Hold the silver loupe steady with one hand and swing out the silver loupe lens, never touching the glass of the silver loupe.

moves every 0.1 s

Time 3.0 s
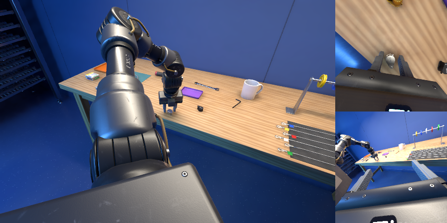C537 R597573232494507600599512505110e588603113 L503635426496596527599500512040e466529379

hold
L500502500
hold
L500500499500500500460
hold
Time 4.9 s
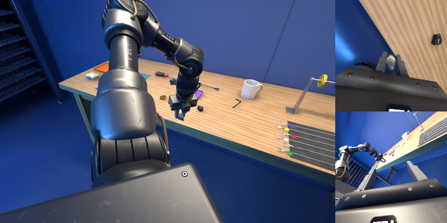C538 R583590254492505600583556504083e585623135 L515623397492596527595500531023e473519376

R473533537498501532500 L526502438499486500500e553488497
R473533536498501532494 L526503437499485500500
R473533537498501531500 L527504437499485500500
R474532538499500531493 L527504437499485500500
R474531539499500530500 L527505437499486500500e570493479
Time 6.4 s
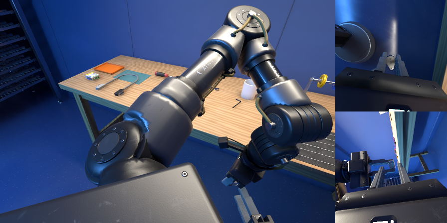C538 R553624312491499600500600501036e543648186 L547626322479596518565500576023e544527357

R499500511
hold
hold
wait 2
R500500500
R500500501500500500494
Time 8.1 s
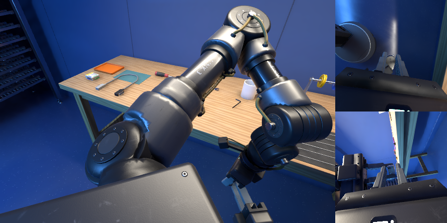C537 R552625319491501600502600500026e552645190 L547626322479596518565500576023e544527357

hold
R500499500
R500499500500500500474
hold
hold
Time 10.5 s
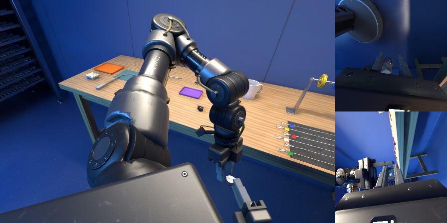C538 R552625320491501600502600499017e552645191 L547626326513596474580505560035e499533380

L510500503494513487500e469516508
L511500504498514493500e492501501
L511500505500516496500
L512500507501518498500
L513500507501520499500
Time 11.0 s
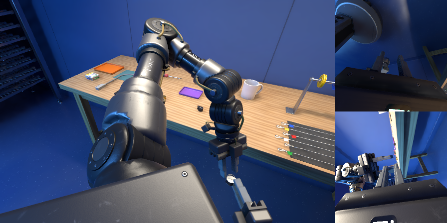C538 R553625320492501600502600499017e552645191 L551627328514593468593499537036e493535382

L516499505501522500500
L518499502500522500500
L519499499500522500500
L517500499500520500500
L513500501500517500500
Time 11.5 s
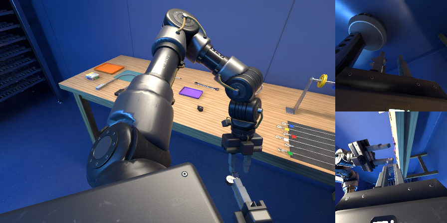C538 R552625320491501600502600499017e552645191 L559626330503594465600498505035e507530378

L504500504500512500500
L491500504501509500500
L482500499501506499500
L482500490500504499500
L489500487500502500500
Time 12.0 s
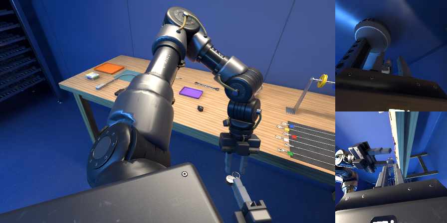C538 R552625320491501600502600499017e552645191 L555626328499594465599497490035e508529377

L500499491
L509499497
L515499501
L517500500
L518500497
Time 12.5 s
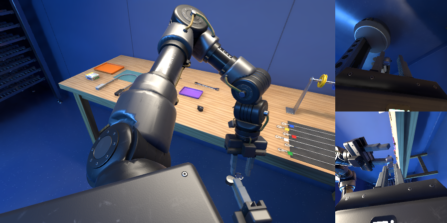C538 R552625320491501600502600499017e552645191 L560626327498594465599498489035e512528376

L516500492e516501495
L514499489
L510499487
L506499487
L502500488
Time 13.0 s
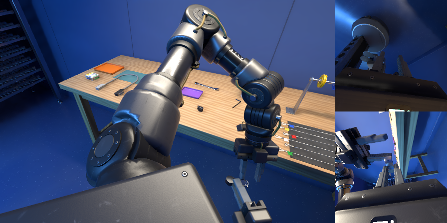C538 R552625320491501600502600499017e552645191 L565626322498594466599498489035e519527373

L500500491
L499500496499499500500
L499500502499496500500
L496500512499490500500e485498505
L490500525499482500500e469499511
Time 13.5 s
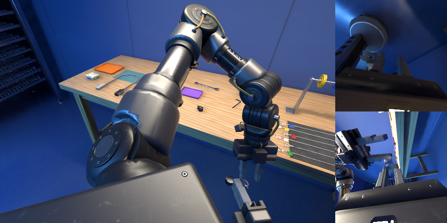C538 R552625320491501600502600500017e552645191 L564626324501594465600498497035e518527373

L478500528499476501500e453505517
L463500519499471502500e441515520
L457501504501470504500
L461500491505469508500
L472499484512471514500
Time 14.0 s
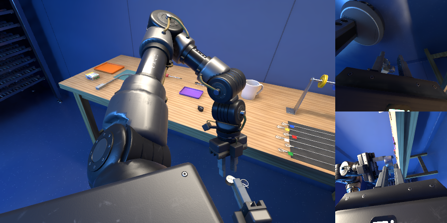C538 R553625320491501600502600499017e553645191 L549626328510595471590504544035e497531380

L486497482519473520500
L496498484524477523500e600455447
L503499489527481521500e602470438
L503500493525486516500e581499451
L503500496520491510500e554524476
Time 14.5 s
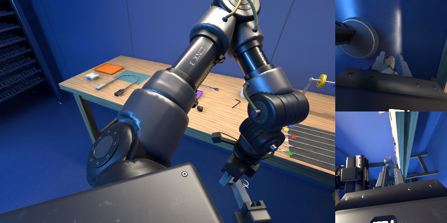C537 R552625320491500600501600500017e552645192 L546626323484598510568504573035e535516359

R499500501 L502500498513494505465e531534494
L501500500
hold
hold
hold
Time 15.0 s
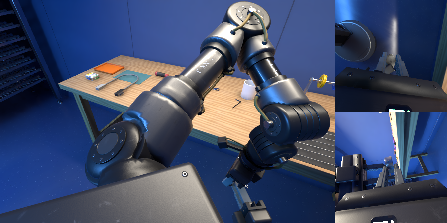C537 R552625320491501600502600500017e552645191 L547626322480596517565500576023e543525357

hold
hold
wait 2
R500500500500500500513
R500500500
hold
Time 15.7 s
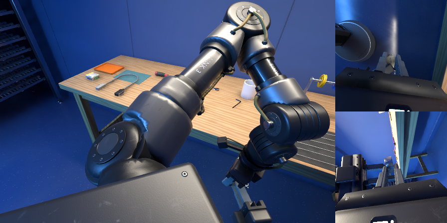C538 R552625320491501600502600499024e552645191 L547626322480597517565500576023e543525357

hold
R500500496500500500506
R501500490
R502500480500500500509 L497500507501501500500
R503500469 L491501520500503500500e483493511
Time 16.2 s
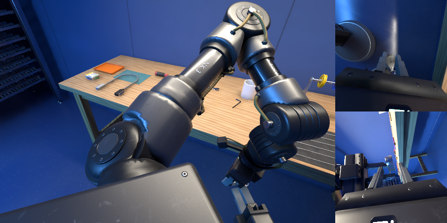C538 R553625316491501600502600499045e552646188 L547626323480596518566500575023e543525357

R503499459500500500515 L484501537500506500500e468488519
R503499455 L477500551500508500500e453486526
R503500458 L474498558500511500500e444488528
R503500468 L473496561501512500500e438491528
R502500480 L474495561501514500500e437492523
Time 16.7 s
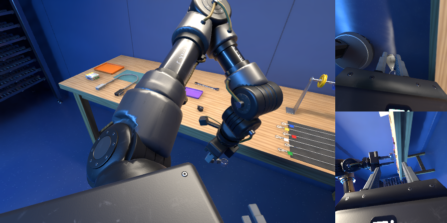C538 R554625299492501600502600499060e554648170 L538626343483597519575500567023e520520369

R501499491 L474495561501514500500e434496520
L474495562501515500500e433499516
L474495561502515500500e435501511
R500500500 L474494562502516500500e435506508
L473495562502516500500e439506503
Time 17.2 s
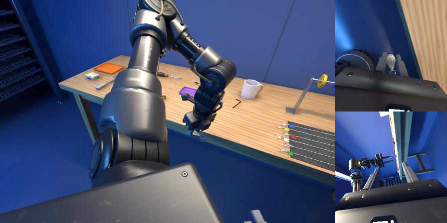C538 R555624295491501600502600499060e554648167 L524624376489597524590500544023e487520377

L473496562502515501500e446506500
L473497562502514501500e453507498
L474498563501514501500
L474501562501513500500
L474507561501512500500
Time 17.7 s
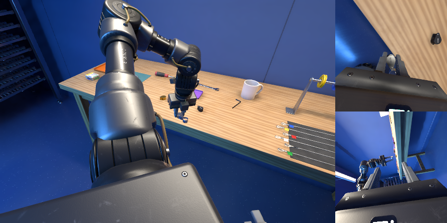C538 R555625295491501600502600499060e554648167 L512624405494596526598500521023e465525377

L475514558502510500500
L479521548502507500500
L485525533
L492523519
L496516509
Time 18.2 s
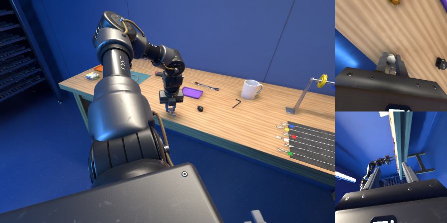C538 R555625295491501600502600499060e554648167 L504633424497596527599500511023e462532378

L499509503
hold
hold
hold
L500501500500500500515
hold
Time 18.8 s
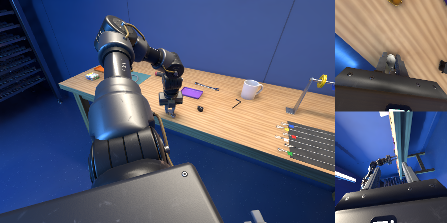C537 R555625295491501600502600499060e554648167 L503636426497596528599500511023e462534379

hold
hold
L500498500500500500504
L501493499
L501485498500500500513
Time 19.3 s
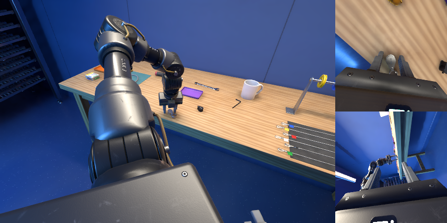C538 R555625295491501600502600499060e554648167 L503636425497596528599500511042e462534379

L501473496
L500462494500500500515
L500453493
L500452493
L501462495
